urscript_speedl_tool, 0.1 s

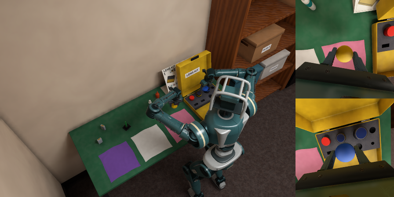R 375 1591 1422, -10 98 17, 85 0 52, 58. L 108 1612 1264, -4 98 19, 99 1 15, 50. Base. Camera 1764, -5 77 64, 100 7 0

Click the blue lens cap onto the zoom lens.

speedl(in_tool([0.000, 0.000, 0.000, 0.00, 0.00, 0.00]), a=5) # right
rq_move(142) # right
speedl(in_tool([0.000, 0.000, 0.000, 0.00, 0.00, 0.00]), a=5) # left
rq_move(160) # left
set_base([0.000, -0.136, 0.00])
